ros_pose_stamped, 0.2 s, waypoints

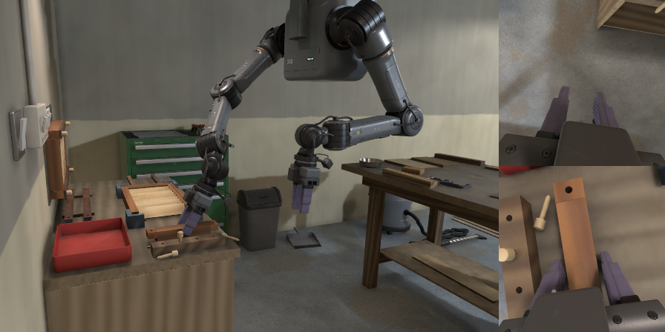R 524 66 35, 49 0 -87, -1 -100 0, 50. L 227 260 126, 11 3 -99, -4 -100 -4, 35. Base. Camera 795 1161 458, -40 -89 -20, -91 40 2
right_pose: {position: {x: 0.5237, y: 0.0659, z: 0.0346}, orientation: {x: 0.968, y: -0.003, z: 0.250, w: 0.001}}
right_gripper: {position: 0.0505}
left_pose: {position: {x: 0.2272, y: 0.2604, z: 0.1257}, orientation: {x: -0.998, y: 0.019, z: -0.053, w: 0.018}}
left_gripper: {position: 0.0345}
base: {forward: 0.0000, left: 0.0000, turn_left: 0.000}

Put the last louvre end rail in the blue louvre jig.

right_pose: {position: {x: 0.5240, y: 0.0652, z: 0.0347}, orientation: {x: 0.968, y: -0.003, z: 0.249, w: 0.000}}
right_gripper: {position: 0.0105}
left_pose: {position: {x: 0.2272, y: 0.2602, z: 0.1257}, orientation: {x: -0.998, y: 0.019, z: -0.053, w: 0.018}}
base: {forward: 0.0000, left: -0.0001, turn_left: 0.000}
